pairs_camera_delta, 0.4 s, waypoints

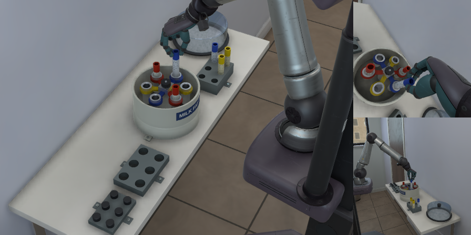R -2 -206 1818, 2 69 72, -100 -3 6, 13, tips 15 32 124, 24 60 125, 6 59 125, -10 42 56, -22 42 51. Base. Camera 1365, 0 -71 -71

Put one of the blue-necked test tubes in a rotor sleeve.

position x=-1 y=+36 z=+37 grip=-13 thumb thumb_x=+1 thumb_y=+12 thumb_z=-3 index index_x=-1 index_y=-5 index_z=-2 middle middle_x=+0 middle_y=-6 middle_z=-3 ring ring_x=+0 ring_y=+0 ring_z=+0 little little_x=+0 little_y=+0 little_z=+0 | base forward=+0 left=+0 turn_left=+0.0
